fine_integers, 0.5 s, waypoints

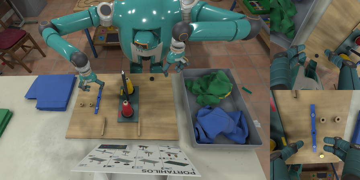R 406 -309 934, 1 -2 -100, 2 -100 2, 50, tips 0 -39 138, 12 28 131, -12 28 130. L 369 130 1037, 0 0 -100, 52 -85 0, 52, tips 0 35 145, 12 -34 147, -12 -34 147. Base. Camera 877 -9 1622, -56 -7 -83, -4 100 -6
40559,-30906,93412,31243,261,231,4979,0,-3864,13831,1151,2833,13050,-1152,2817,13044,36929,12970,103745,30214,8539,-6,5189,0,3489,14535,1151,-3414,14665,-1151,-3405,14693,0,0,0

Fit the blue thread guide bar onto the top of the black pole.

40565,-30849,89643,31254,257,256,4245,0,-3187,13075,1151,2712,13122,-1152,2716,13110,36949,12972,103720,30215,8539,-8,5208,0,3435,14532,1151,-3425,14659,-1151,-3432,14694,-12,-10,1
